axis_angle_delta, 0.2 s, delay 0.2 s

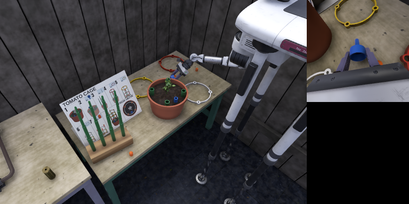R 703 -2 61, 29 64 -71, 90 -43 -1, 46. Base. Camera -127 933 1153, 50 -44 -74, -66 -75 0

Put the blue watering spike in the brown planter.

position: -6.5 2.5 8.6; rotation: -0.86 0.48 -0.19 16.6; gripper: 3.6
base: 0.0 0.0 0.0
